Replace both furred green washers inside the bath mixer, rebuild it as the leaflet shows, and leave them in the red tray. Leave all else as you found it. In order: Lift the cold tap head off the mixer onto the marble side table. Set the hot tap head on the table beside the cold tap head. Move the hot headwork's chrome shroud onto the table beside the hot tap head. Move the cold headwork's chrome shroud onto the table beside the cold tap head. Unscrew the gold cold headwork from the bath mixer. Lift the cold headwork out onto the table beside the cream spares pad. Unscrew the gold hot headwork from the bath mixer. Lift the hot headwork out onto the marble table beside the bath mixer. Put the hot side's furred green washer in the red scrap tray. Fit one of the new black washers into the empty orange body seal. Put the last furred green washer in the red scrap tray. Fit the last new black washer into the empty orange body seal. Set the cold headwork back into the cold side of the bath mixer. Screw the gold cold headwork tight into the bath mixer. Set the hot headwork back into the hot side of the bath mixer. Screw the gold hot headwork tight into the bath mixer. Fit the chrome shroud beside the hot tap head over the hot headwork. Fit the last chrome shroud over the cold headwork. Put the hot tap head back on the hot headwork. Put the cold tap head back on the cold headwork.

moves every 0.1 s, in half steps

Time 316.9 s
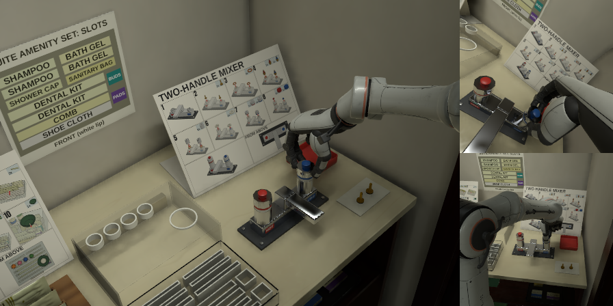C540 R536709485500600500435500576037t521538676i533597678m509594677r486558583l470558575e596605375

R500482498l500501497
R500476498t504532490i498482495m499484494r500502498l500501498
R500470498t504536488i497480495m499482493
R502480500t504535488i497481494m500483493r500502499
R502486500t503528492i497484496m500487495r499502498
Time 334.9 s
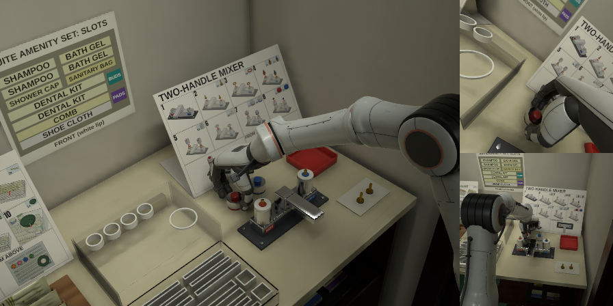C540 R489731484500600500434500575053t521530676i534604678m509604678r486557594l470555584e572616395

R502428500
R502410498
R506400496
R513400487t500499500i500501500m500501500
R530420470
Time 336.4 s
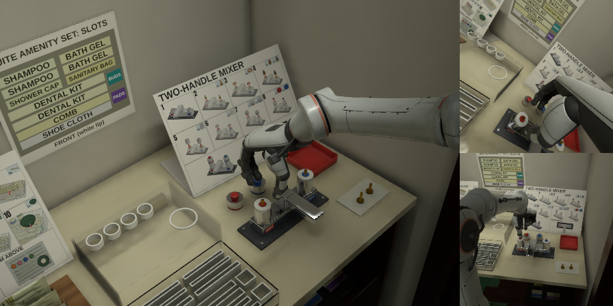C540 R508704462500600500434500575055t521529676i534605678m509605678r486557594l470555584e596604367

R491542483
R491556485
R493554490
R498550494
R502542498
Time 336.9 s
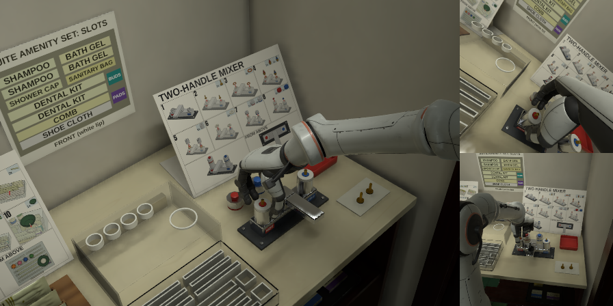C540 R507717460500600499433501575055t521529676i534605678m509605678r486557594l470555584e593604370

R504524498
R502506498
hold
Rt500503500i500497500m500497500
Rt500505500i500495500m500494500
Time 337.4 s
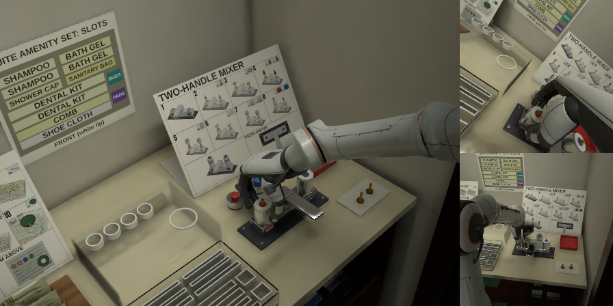C540 R507719460500600500434500575052t521530676i534603678m509603678r486557594l470555584e592604371

Ri500495500
Rt500504500i500495500m500494500
Rt500503500i500495500m500494500
Rt500503500i500495500m500494500
Rt500504500i500495500m500498500
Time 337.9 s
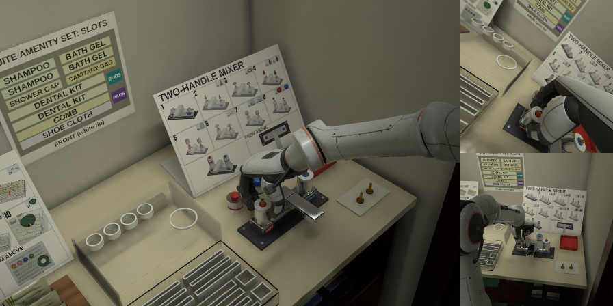C540 R507719460500600500434500575039t521535677i534595678m509595679r486557594l470555584e592604371

Rt500499500i500495500m500500499
Rt500501500i500499500m500498499
Rt501508498i499497499m500494498r500500498l500500499
Rt501514497i499496498m500493498r500500496l501500496
Rt501514497i499495498r500500496
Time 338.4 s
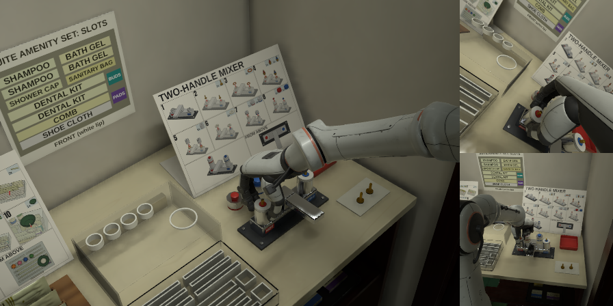C540 R507719460500600500434500575036t522536676i534593678m509594678r486557591l470555581e592604371

Rm500493498r500500496l501501496
Rr500500496l501501496
Ri499494499r500501496
Rt501514497r500501496l500501497
Rr500501496l500501497
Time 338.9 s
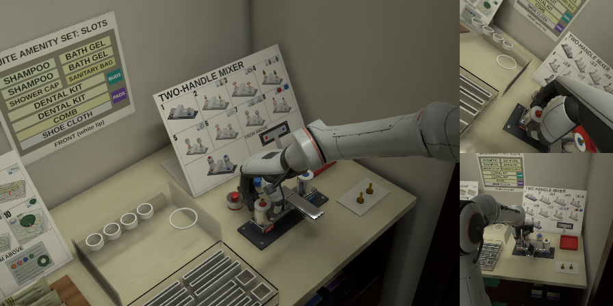C540 R507719460500600500434500575036t522536676i534593678m509593678r486557584l470557576e592604371

R502496500m499492498r499501496l500501497
R502486500r499501497
R502470500r499502498l500501498
R500448500t500515497m500492497r500502498l500501499
R498430502l500501499
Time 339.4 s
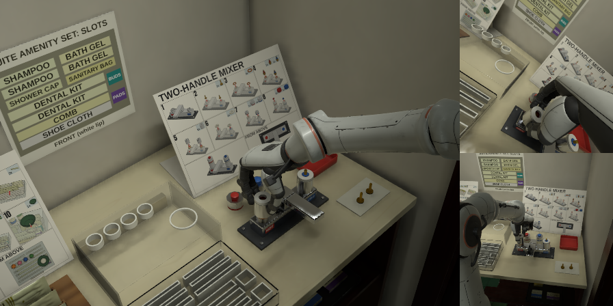C540 R507711460500600500434500575035t522536676i533593678m509593678r486560580l469559573e594604369

R484418505t500517496i499493498m500491497r500502499
R465422511
R434454523
R410490531
R412528531
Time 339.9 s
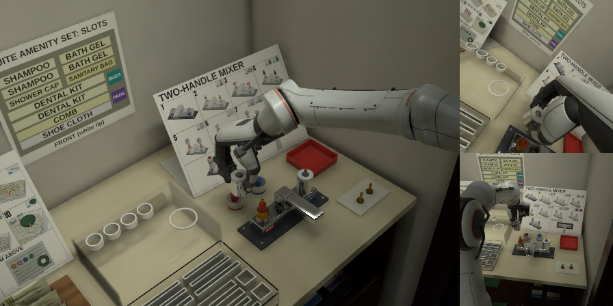C540 R491699465501600499434501575035t521537676i533592678m509593678r486561580l469559572e589605373

R430548523
R459566513
R482574505
R498580500
R502580500
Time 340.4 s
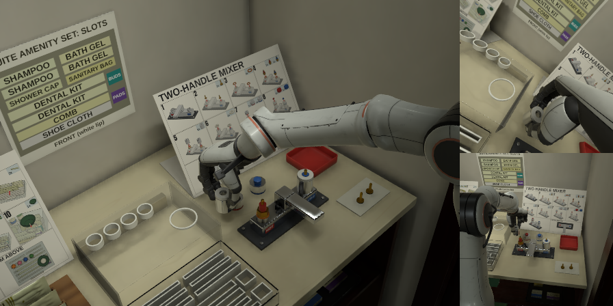C540 R482720468501600499433501575035t521537676i533592678m509593678r486561580l469559572e576611384

R502570500
R504558498
R504532498
hold
hold
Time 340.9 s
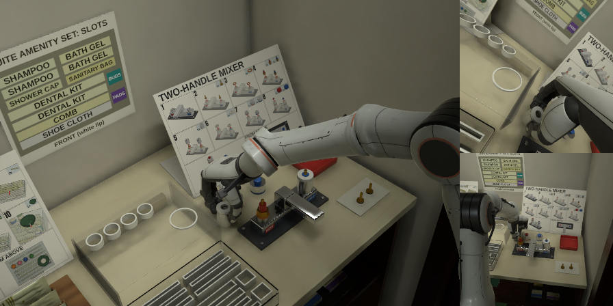C540 R482729468500600500434500575035t521537676i533592678m509593678r486561580l469559572e574612386

R502498500
hold
R502502500
R502506500
R502510500
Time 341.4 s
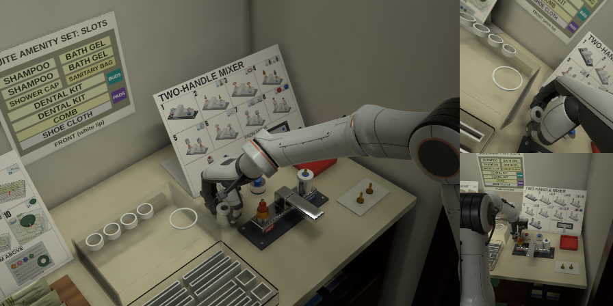C540 R482730468500600500434500575035t521537676i533592678m509593678r486561580l469559572e573613386

R502510500
R504510498
R502498500
R502496500
hold
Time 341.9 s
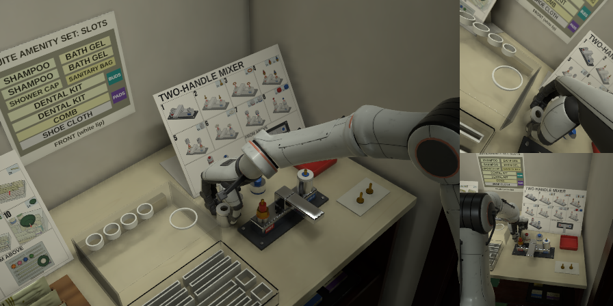C540 R482730468500600500434500575035t521537676i533592678m509593678r486561580l469559572e573613387

R504498498
hold
hold
Rt501511498i500496499m500494498
Rt500503500i500499500m500498500
Rt500499500i500501500m500501500
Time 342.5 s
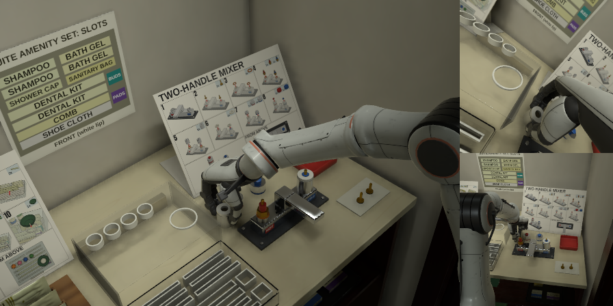C540 R482730468500600500434500575036t521536677i534593678m509593678r486561580l469559572e573613387

Rt500499500i500502500m500502500
Rt500499500i500502500m500502500
Rt500498500i500502500m500502500
Rt500494500i500507500m500508500r500499502l500499502
Ri500507500r500500505l501496504
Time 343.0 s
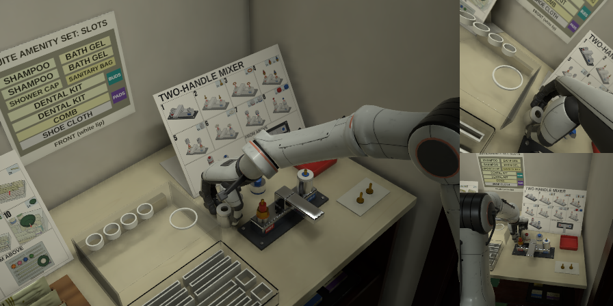C540 R482730468500600500434500575051t521529677i534600678m509602679r486560582l469557574e573613387

Rt500498500r500498505l501498507
Rm500501499r500495506l501499504
Rr500497506l500500503
Rr500498505l500500502
Rl500500502
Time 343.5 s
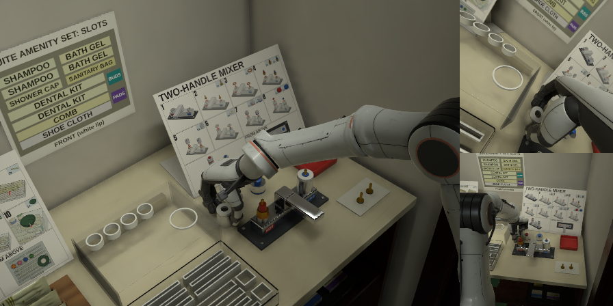C540 R482730468500600500434500575052t521530677i534602678m509603678r486556591l469556581e573613387

Rr500500503l501500502
Rr500501502l501500502
R502490500r500501502l501500503
R502468500
R502440500
R502412500
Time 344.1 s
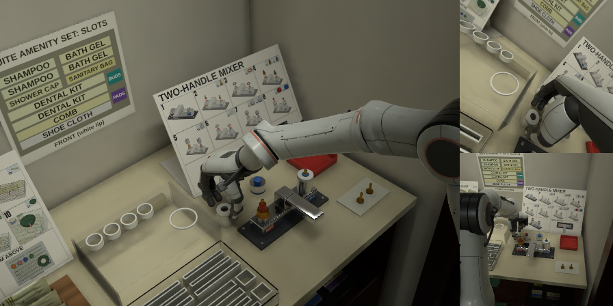C540 R483722468500600500434500575052t521530677i534602678m509603678r486557594l470556584e575611385

R508400501
R529402510
R554424520t500499500i500503500m500502500
R578454528
R595482533
